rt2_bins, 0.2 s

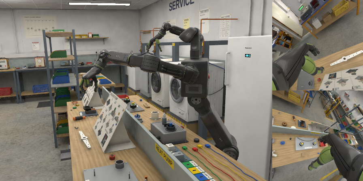R 383 -310 535, 0 0 -100, 100 0 0, 96, tips 15 -12 123, 21 106 124, 4 106 125, -13 107 122, -28 104 102. L 589 468 337, -1 1 -100, -70 -72 0, 53, tips 15 -13 124, 24 -81 125, 6 -81 125, -10 -41 66, -21 -39 60. Base. Camera -87 1659 600, 31 -93 -20, -95 -30 -3

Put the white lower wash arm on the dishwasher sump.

0 128 127 128 128 128 128 0 128 128 128 128 128 128 128 128 128 128 128 128 128 128 128 128 128 128 128 128 128 114 128 128 128 128 128 128 128 128 128 128 128 128 128 128 128 157 126 121
